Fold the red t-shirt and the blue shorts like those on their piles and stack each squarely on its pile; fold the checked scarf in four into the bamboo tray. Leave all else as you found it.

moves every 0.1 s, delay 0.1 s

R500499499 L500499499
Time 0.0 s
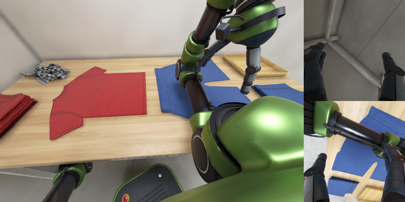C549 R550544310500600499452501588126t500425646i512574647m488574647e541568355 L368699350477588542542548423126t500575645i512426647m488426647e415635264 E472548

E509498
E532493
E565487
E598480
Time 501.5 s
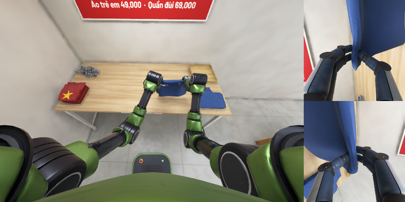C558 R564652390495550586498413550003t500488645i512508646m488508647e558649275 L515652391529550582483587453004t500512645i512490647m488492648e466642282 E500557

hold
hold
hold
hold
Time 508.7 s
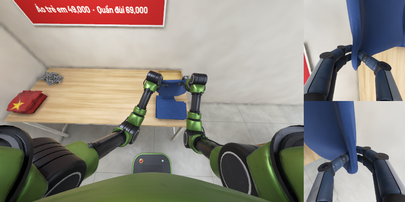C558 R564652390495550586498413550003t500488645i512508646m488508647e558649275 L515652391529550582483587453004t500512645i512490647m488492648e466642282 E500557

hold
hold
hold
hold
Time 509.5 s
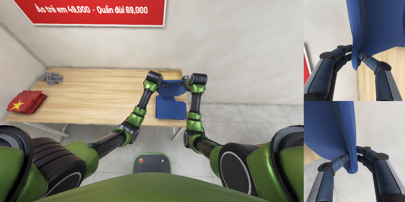C558 R564652390495550586498413550003t500488645i512508646m488508647e558649275 L515652391529550582483587453004t500512645i512490647m488492648e466642282 E500557

hold
hold
hold
hold
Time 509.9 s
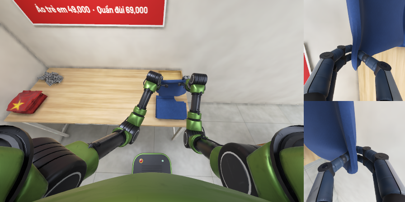C558 R564652390495550586498413550003t500488645i512508646m488508647e558649275 L515652391529550582483587453004t500512645i512490647m488492648e466642282 E500557

R500499502 L499499502
R501499506 L500499506
R503499513 L502499513
R504499518 L503500518
R505500522 L505500523
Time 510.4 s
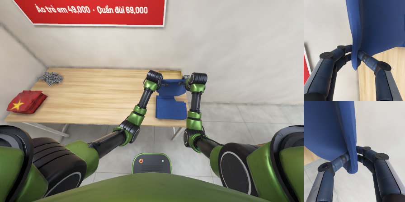C558 R564652392495550586498413550003t500488645i512508646m488508647e559649277 L515652393529550582483587453004t500512645i512490647m488492648e467641284 E500557

R506500525 L505500525
R506501526 L505501525
R506501525 L505502525
R505504524 L505505524
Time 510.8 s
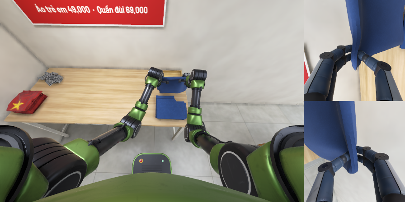C558 R566653400495550586498413550003t500488645i512508646m488508647e559645283 L517653401529550582483587453004t500512645i512490647m488492648e469637289 E500557

R506508523 L505508523
R505514521 L505514521
R505519518 L504519518
R503522510 L503522509
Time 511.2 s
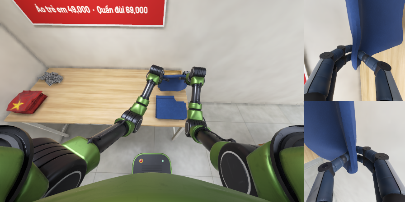C558 R568656408495550586498414550003t500488645i512508646m488508647e561642288 L519655409529550582483587453004t500512645i512490647m488492648e470632295 E500557

R501523500501500500500 L501523500
R500523489 L500524489501500500500
R499522482502500500500 L499523482502500499500
R499520478 L498520478
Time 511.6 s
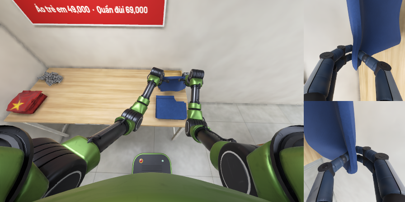C558 R569663410495550587498413550003t500488645i512508646m488508647e561643287 L520663411529550582483587453004t500512645i512490647m488492648e471632295 E500557

R499519476502500499500 L498518475
R499516474 L498516474502500500500
R499513473502500500500 L499514473
R499511471502500500500 L499512471502500499500
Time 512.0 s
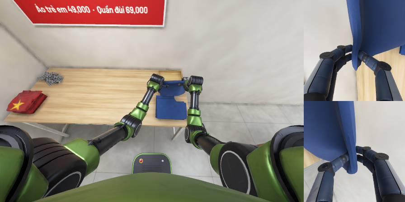C558 R569670403495548588497412548003t500488645i512508646m488508647e560647280 L520670404529548583484588455004t500512645i512490647m488492648e469638288 E500557

R499509471502500500500 L499509471502500499500
R499508470502500500500 L498508470502500499500
R499507470502500500500 L498507470
R499506472502500500500 L499506472502501499500
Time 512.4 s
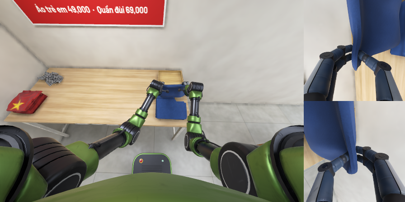C558 R569673395495546589497411546003t500488645i512508646m488508647e559651270 L520673396530546584484589457004t500512645i512490647m488492648e466643280 E500557

R499505475502500500500 L499505474
R499503479 L499503479
R499501484 L499502484501500500500
R499500489501500500500 L499500490
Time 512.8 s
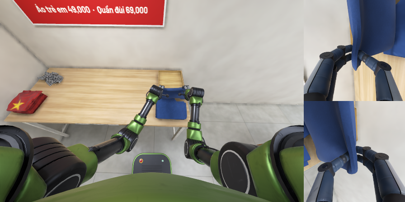C558 R569675387495545589498410544003t500488645i512508646m488508647e558654262 L520675388531545584485589458004t500512645i512490647m488492648e464647273 E500557

hold
hold
hold
hold
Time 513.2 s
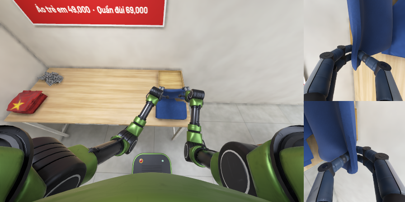C558 R569676385495544590498410544003t500488645i512508646m488508647e558654259 L520676385530544584485590458004t500512645i512490647m488492648e463648271 E500557

hold
hold
R498498498 L498499498
hold
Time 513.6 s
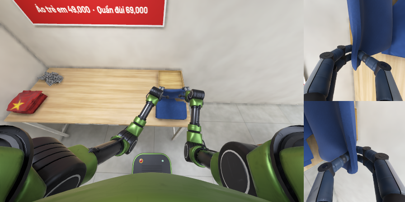C558 R569676384495544590498410544003t500488645i512508646m488508647e558654259 L520676385530544584485590458004t500512645i512490647m488492648e463648271 E500557

L498499498
hold
hold
R499501495 L499501494
R499503490501500500500 L498503489501500499500
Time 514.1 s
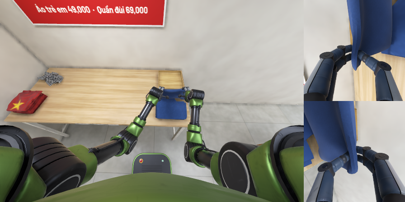C558 R569676384495544590498410544003t500488645i512508646m488508647e558654259 L520676385530544584485590458004t500512645i512490647m488492648e463648271 E500557

R499506482502500500500 L498506481502500499500
R499509475 L498509475503500499500
R499513469503500500500 L498512470504500499500
R499516466504500500500 L498516466504500498500
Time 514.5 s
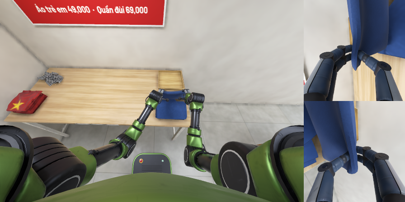C558 R569678379495542590498409542003t500488645i512508646m488508647e557655254 L519678380531542585485591460004t500512645i512490647m488492648e461650266 E500557

R499519465504500500500 L498520464504500498500
R498522465504500500500 L498522465
R499524466503500500500 L498524466503500499500
R499526467503500500500 L499526467503500499500
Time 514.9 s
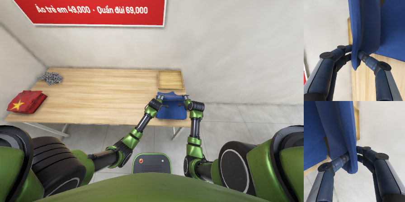C558 R569684369495539592498408539003t500488645i512508646m488508647e555657242 L519684369531539587487592464004t500512645i512490647m488492648e457654257 E500557

R499528468503500500500 L499528468503500499500
R499529469503500500500 L499529468503500499500
R499530469503500500500 L498530469503500499500
R500530469503500500500 L499530469503500498500
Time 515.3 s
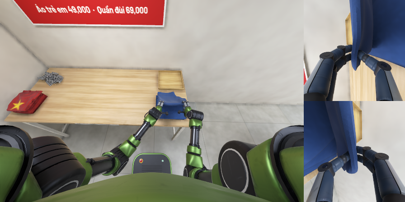C558 R569693359494536593498407536003t500488645i512508646m488508647e553656230 L519693360531536588488593467004t500512645i512490647m488492648e452656249 E500557

R500530470503500500500 L499531470503500499500
R499530471503500500500 L499531471502500499500
R499529474 L499529474502500499500
R499526476502501500500 L499526476502500499500
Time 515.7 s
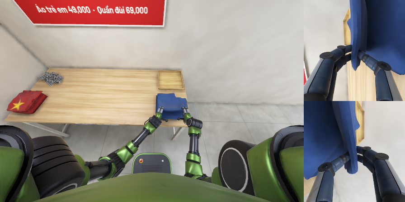C558 R569703350494533594498406533003t500488645i512508646m488508647e550655222 L520703351532533589489595469004t500512645i512490647m488492648e448656243 E500557

R500521481502501500500 L499521481
R500516485 L499516485
R500509491 L499509491
hold
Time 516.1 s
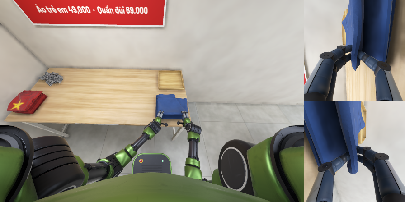C558 R569710345495531595498405531003t500488645i512508646m488508647e548654217 L519710345532531590490595471004t500512645i512490647m488492648e446657240 E500557

hold
hold
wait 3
R497502497 L497502497
R495504495 L495504495501501500500
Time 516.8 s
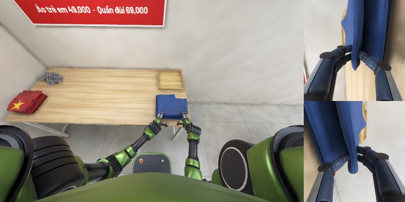C558 R569711344495531595498405531003t500488645i512508646m488508647e548654217 L519711345532531590490595471004t500512645i512490647m488492648e445657239 E500557

R493506493 L494506493
R493506492 L493506492
R493506492500499500500 L493507492
R493506493 L493506493
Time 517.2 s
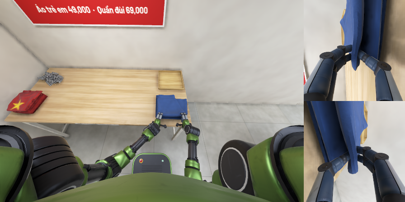C558 R567713342495531595498405531003t500488645i512508646m488508647e548653215 L518713343532530590489595471004t500512645i512490647m488492648e444657238 E500557

R495505495 L495505495
hold
hold
hold
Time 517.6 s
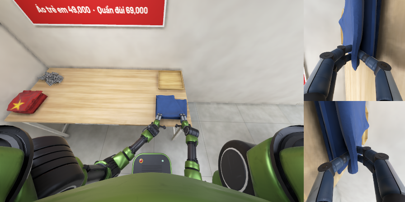C558 R566714341494531595498405531003t500488645i512508646m488508647e548653214 L516714342532530590490595472004t500512645i512490647m488492648e443657237 E500557

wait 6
R499497500t500529483i500478489m500475487 L499497499t500471483i500524487m500525486
R499495500t500517491i500489494m500487493 L499495499t500483491i500514493m500513492
R499494500t500497499i500507500m500506499 L499493499t500503499i500495499m500493498
R500494499501501500500t500490500i500513500m500512499 L499493498t500510501i500489500m500488499
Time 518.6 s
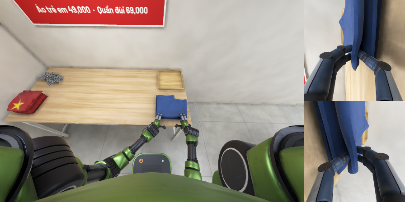C558 R566714341494531595498405531004t500488645i512509646m488509647e548653214 L516714342533530590489595472005t500512645i512490647m488491648e443657237 E500557

R500495499t500489501i500513501m500514500 L499494498t500511501i500488499m500487499
Rt500489501i500510501m500512501 Lt500511501i500489500m500489500
Rt500495500i500504500m500505500 Lt500504500i500496500m500496500
Rt500499500m500500501 L500499500t500500499
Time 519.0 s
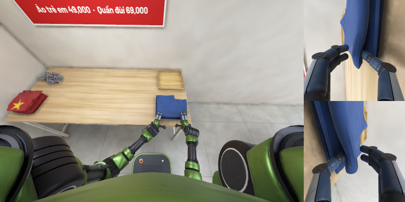C558 R566713341495530595498405530029t500476646i512522647m488522647e548653214 L516712341533530590489595472029t500524646i512478646m488478646e442657236 E500557

Rt500502500i500499500m500498500 Lt500498500i500502500
Lt500498500m500501500
Rt500502500
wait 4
L501500500
hold
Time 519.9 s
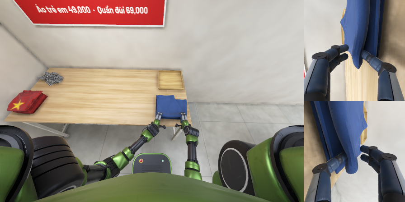C558 R566713341495530595498405530027t500477646i512521647m488521647e548653214 L516712342533530590489595472026t500522645i512479646m488479646e442657236 E500557

hold
hold
B499500500
B490500500
B476500500
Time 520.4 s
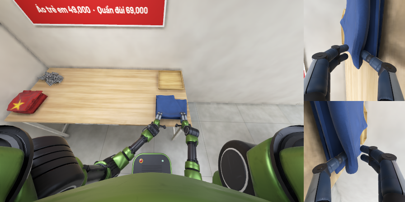C558 R566713341495530595498405530027t500477646i512521647m488521647e548653214 L517712342533530590489595472026t500522645i512479646m488479646e443657237 E500557

L499498496500500500500 B461500500
R499496493 L499496493 B453501501
B454501501
B463500500
